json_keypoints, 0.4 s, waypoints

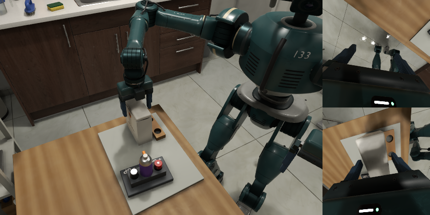R 446 -312 138, 0 -1 -100, -94 35 0, 83. L 425 231 250, 0 0 -100, 0 -100 0, 110. Base. Camera 834 153 705, -54 -49 -68, -67 74 1
{"right": {"points": [445.9, -311.6, 258.0, 494.6, -330.6, 138.2, 397.8, -294.2, 137.8]}, "left": {"points": [425.1, 230.7, 369.6, 425.2, 165.6, 249.7, 425.0, 295.6, 249.6]}, "base": [0.0, 0.0, 0.000]}

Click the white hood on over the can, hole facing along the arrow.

{"right": {"points": [445.2, -311.4, 243.1, 487.2, -327.8, 123.3, 403.6, -296.9, 123.0]}, "left": {"points": [425.1, 230.8, 369.6, 425.1, 165.7, 249.7, 424.9, 295.7, 249.5]}, "base": [-0.1, -0.2, 0.000]}
